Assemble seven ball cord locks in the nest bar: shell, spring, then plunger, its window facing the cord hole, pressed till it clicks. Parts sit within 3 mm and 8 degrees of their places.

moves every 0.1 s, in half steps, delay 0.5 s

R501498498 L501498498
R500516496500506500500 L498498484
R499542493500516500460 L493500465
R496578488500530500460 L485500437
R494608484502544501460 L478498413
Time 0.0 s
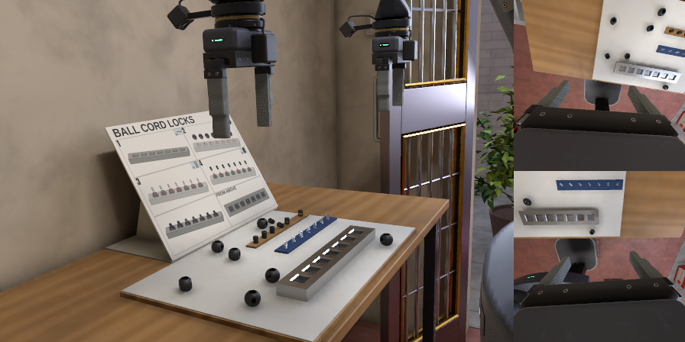C511 R563523495500600500546500589110e631443462 L494521420500600500546500589110e537446357

R492626482502550501460 L474498401
R492632482500552500464 L474498396
R492632482500554500500 L474500396
R492630482501552503500 L475498399
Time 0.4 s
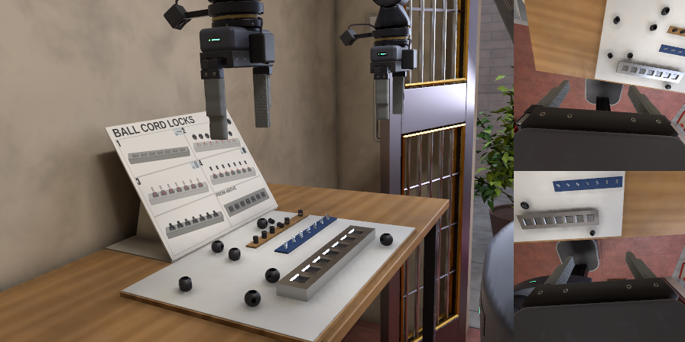C511 R562531494500600500556500583082e628443463 L492521414500600500546500589110e538446352

R494616484501546503500 L476498397
R495586487499536502500 L475498399
R497554492500524500500 L474500396
R500522496 L476500397
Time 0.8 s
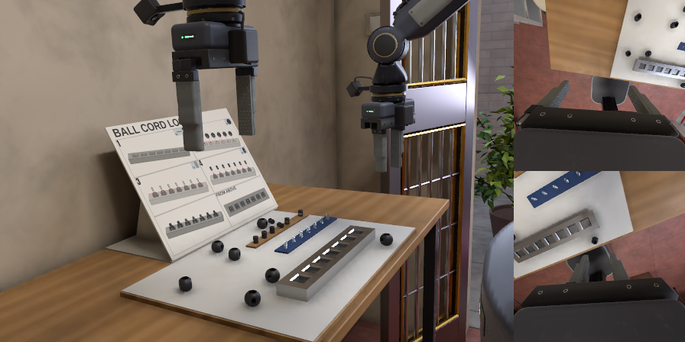C511 R561558491501600500582499557031e611445469 L487521393500600500546500589110e542444340

L478498411
L483496430
L492498458
L499500482
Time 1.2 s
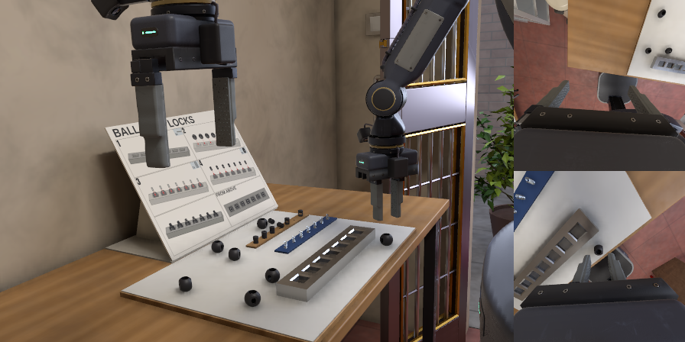C511 R559578488501600500594499533031e594451473 L481521372500600500546500589110e546444332

hold
hold
L502498501
hold
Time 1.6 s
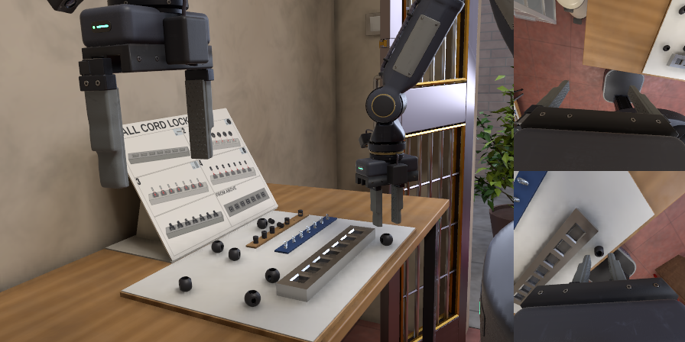C511 R559578488501600500595500533031e593451473 L477521357500600500546500589110e548444328

hold
R503498499
L503496499
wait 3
R503518499 L502500501
R503534499501502503500
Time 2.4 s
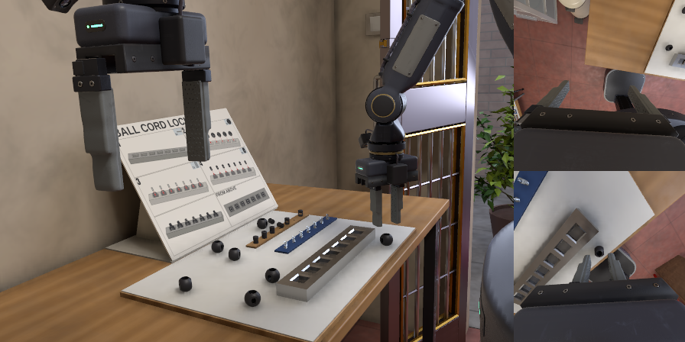C511 R559578488500600500594500533031e593451473 L477521356500600500546500589110e548444328

R503538499
R502530501
R502518501500500500500
R500508500 L503498499
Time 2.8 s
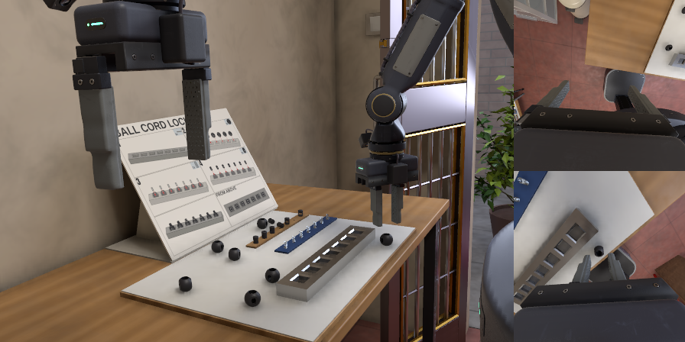C511 R559578488500600500594500533031e592451473 L477521356500600500546500589110e548444328

hold
hold
R503500499500500500484
hold
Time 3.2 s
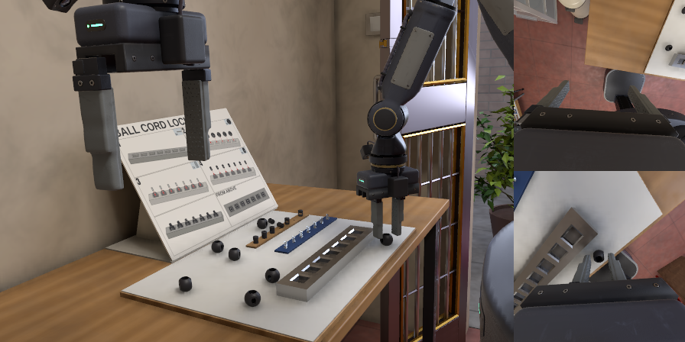C511 R559586488500600500595500532031e587455476 L477521357500600500546500589110e548444328

hold
hold
hold
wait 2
R500498500500500500494
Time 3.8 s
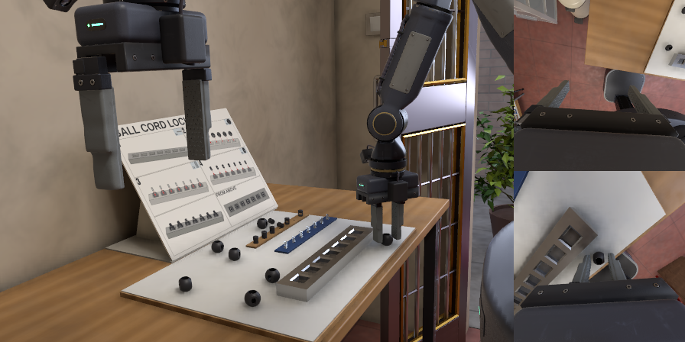C511 R559587488500600500595500532031e586455476 L477521356500600500546500589110e548444328

hold
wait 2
R503470499
R500444500500504500500
R494438504500516500500
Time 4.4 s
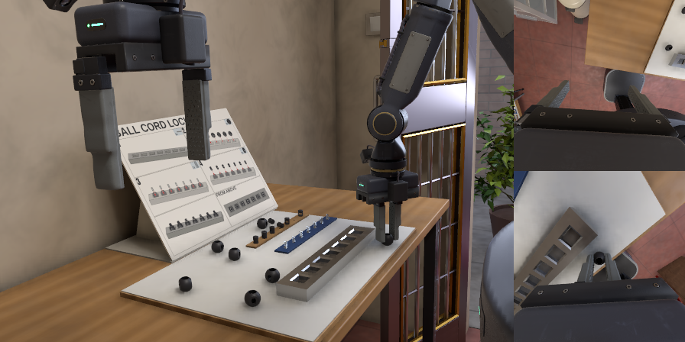C511 R559586488500600500595500532020e586455476 L477521356500600500546500589110e548444328

R485454509500534500500
R472470516500556500500
R464484520500572500500
R460498523500578500500
